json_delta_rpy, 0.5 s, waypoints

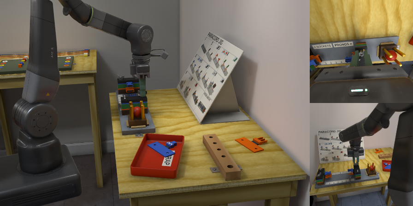R 467 52 921, 0 0 -100, -26 -97 0, 14. Base. Camera -15 -1214 1395, 36 86 -36, 92 -40 -2

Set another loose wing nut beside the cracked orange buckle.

{"arm": {"position": {"x": 11.4, "y": 28.0, "z": 21.3}, "grip": 0.00}}
